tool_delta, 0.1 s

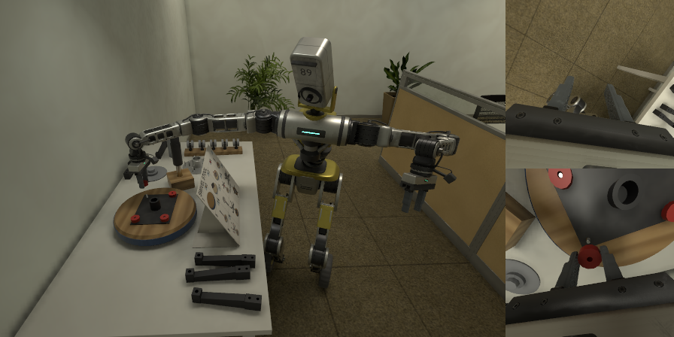R -491 694 1045, 0 100 0, -8 0 -100, 35. L 549 585 740, -9 96 -27, -92 -19 -36, 52. Base. Camera 839, 0 51 86, 100 -1 0

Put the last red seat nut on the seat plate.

R499498521500500500495 L500500500 B500500500
